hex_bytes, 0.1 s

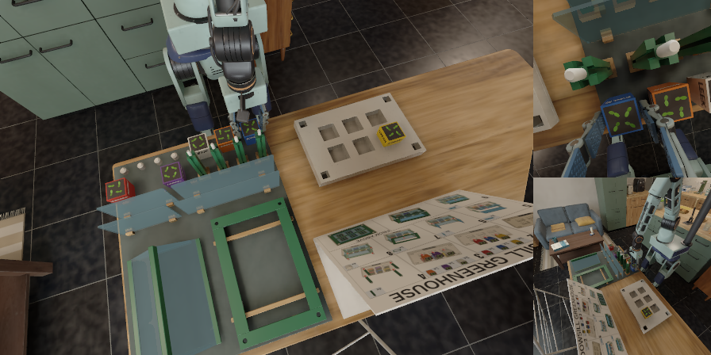R -73 607 397, 0 100 0, -95 0 -30, 59. Base. Camera 673, -4 93 37, 100 4 0

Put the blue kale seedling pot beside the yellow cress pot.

7FA7FF802800800800B08800800800
